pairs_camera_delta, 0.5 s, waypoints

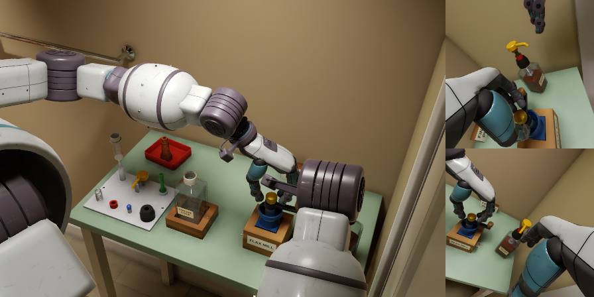R 202 165 859, 0 78 62, 57 -51 65, 119, tips 21 -14 152, 30 130 154, 6 130 155. L 116 111 1070, -1 79 61, -100 2 -4, 33, tips 22 -31 153, 34 -85 154, 9 -85 155. Camera 918, 0 -78 -62

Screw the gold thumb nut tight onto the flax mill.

R: position x=+0 y=+1 z=+0 | L: position x=+2 y=+1 z=-2 rotation rx=+0.8 ry=-36.7 rz=-28.7 grip=-7 thumb thumb_x=-1 thumb_y=-3 thumb_z=+0 index index_x=+0 index_y=+4 index_z=+0 middle middle_x=+1 middle_y=+5 middle_z=+0
